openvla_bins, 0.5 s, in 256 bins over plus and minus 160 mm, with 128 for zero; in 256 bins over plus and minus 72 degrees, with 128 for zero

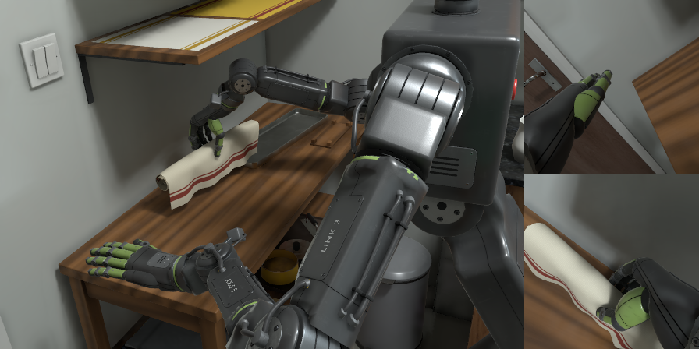R -134 -62 1359, 6 88 47, -90 -15 40, 36, tips 19 22 125, 20 75 126, 4 72 126, -12 68 121, -28 66 109. L -216 207 974, -39 66 64, 81 58 -11, 30, tips 55 -104 74, 27 -143 97, 4 -153 102, -18 -145 98, -40 -123 85. Base. Camera 680, -5 -88 -46

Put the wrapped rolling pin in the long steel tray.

160 88 204 128 130 129 56 128 127 129 128 128 128 128 128 128 128 128 128 128 128 128 128 128 128 128 128 128 77 128 128 128 128 128 128 128 128 128 128 128 128 128 128 128 128 128 128
